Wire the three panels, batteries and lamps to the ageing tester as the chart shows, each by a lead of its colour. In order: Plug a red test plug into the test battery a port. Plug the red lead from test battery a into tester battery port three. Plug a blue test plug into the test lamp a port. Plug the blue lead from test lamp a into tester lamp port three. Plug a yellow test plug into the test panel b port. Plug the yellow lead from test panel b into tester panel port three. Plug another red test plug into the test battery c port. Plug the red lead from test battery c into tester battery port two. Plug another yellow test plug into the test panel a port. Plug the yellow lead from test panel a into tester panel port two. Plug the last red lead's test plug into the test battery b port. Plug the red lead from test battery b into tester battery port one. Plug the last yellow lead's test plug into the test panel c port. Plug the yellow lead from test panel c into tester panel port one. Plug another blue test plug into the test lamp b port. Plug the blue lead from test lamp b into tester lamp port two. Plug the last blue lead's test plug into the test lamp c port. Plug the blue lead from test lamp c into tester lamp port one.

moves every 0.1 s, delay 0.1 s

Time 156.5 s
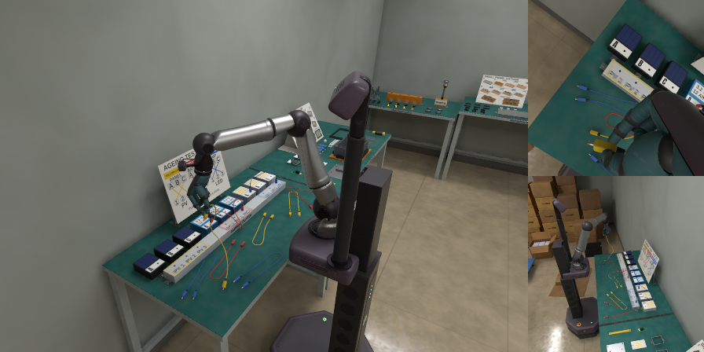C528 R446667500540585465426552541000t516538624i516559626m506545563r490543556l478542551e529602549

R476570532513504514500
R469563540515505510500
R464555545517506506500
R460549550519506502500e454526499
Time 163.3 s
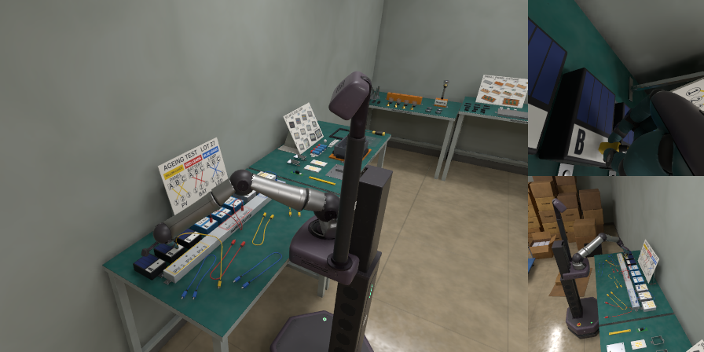C528 R401741547533588533439494579000t515540623i516560626m507545563r490543556l478542551e478653531

R502496500t500508497i501491497
Rt499499500i499501500
R501498500t499497500i499503500
R501498500t499496500i499505500
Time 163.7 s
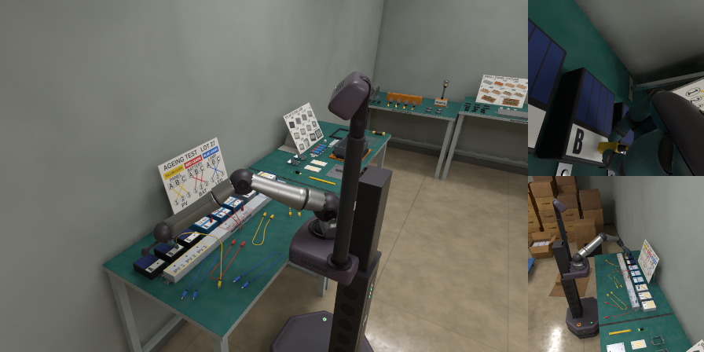C528 R401741547534588533439494579000t515538624i516561626m507545563r490543556l478542551e478652531

Rt500490500i499506499m500500502r500498504l501499504
R501499500i499504499m500499507r500499503l500499503
R498496498t500494501i499501500m500499505r500498507l501498506
R494491495i500499500r500499504l500499503
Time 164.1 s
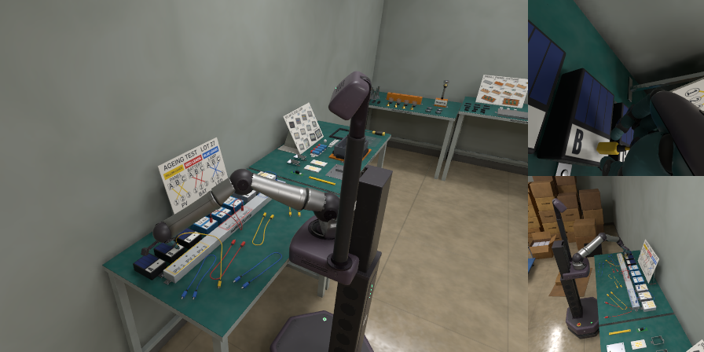C528 R401740547533588533439494579012t515529624i515568625m507544567r490542559l478541554e478652531

R488484491i500498500m500499504r500500504
R485476488r500500502l500500502
R485463488r500500502
R489453490499499500500m500500502r500500502
